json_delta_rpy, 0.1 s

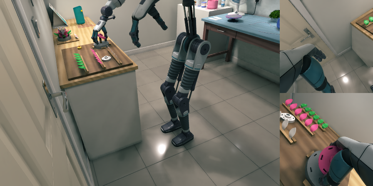R 451 -578 870, 1 -1 -100, 95 32 1, 71, tips 21 11 153, 33 104 155, 9 101 154. L 418 351 1148, -29 0 -96, -96 0 29, 119, tips 22 14 152, 30 -130 154, 6 -130 154. Base. Camera 780 1089 1398, -30 -77 -56, -91 41 -7

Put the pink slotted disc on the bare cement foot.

{"right": {"grip": 0.47}}
